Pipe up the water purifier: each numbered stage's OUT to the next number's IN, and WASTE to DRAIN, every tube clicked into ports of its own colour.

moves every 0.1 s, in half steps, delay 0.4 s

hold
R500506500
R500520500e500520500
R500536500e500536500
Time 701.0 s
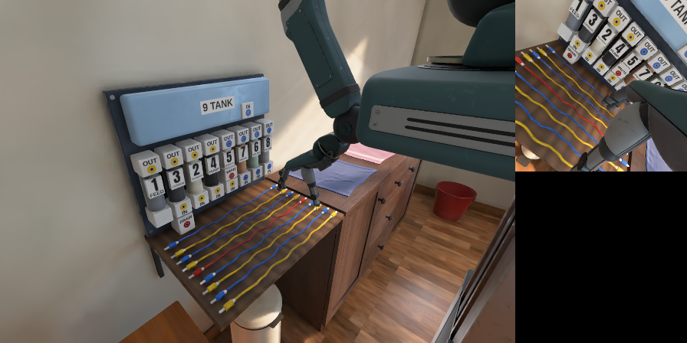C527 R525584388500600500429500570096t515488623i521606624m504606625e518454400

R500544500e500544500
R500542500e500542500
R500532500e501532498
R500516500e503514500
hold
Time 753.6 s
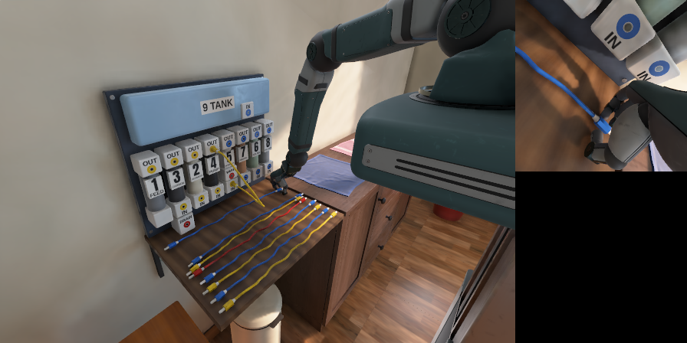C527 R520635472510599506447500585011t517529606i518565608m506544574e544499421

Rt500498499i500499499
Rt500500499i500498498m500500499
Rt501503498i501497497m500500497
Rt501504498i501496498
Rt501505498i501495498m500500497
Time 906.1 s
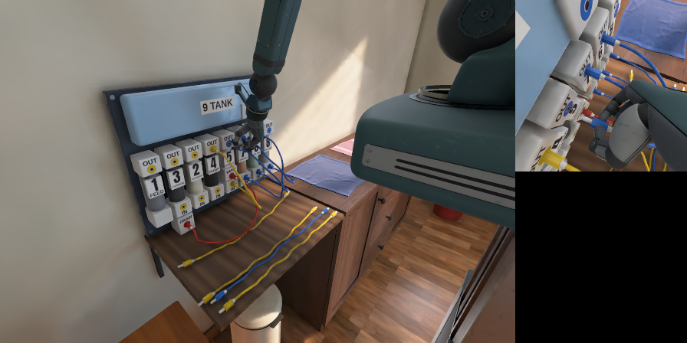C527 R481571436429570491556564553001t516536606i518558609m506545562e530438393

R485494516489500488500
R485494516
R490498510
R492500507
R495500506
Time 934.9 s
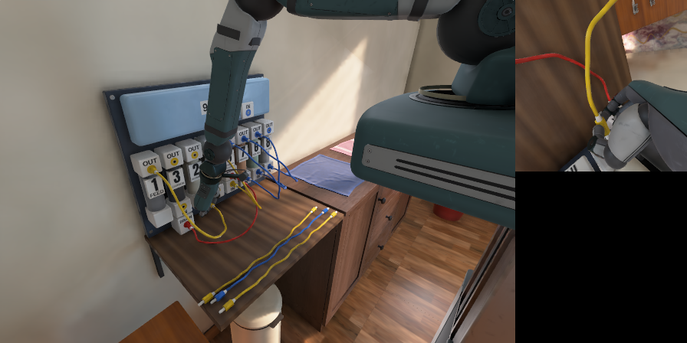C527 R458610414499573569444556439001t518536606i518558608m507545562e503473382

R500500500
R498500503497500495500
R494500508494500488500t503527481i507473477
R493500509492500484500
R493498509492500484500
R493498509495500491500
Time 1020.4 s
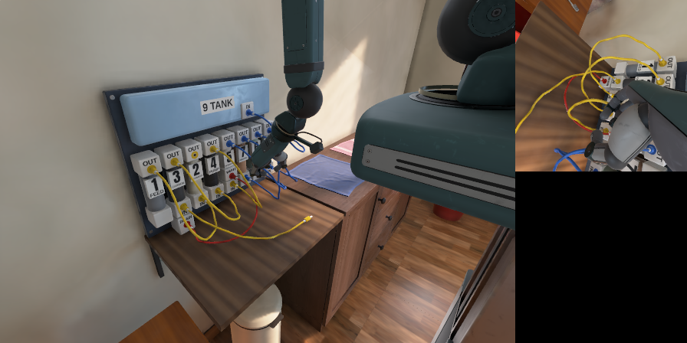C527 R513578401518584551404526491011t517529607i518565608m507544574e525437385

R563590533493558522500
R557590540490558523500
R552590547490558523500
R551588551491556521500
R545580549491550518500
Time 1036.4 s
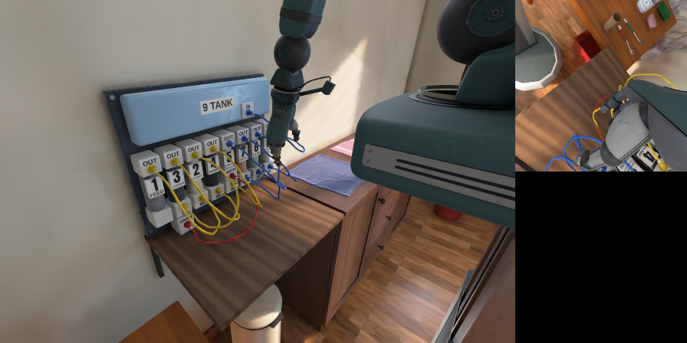C527 R518557399527579556442559444049t515503624i515591625m506543575e543415369

done
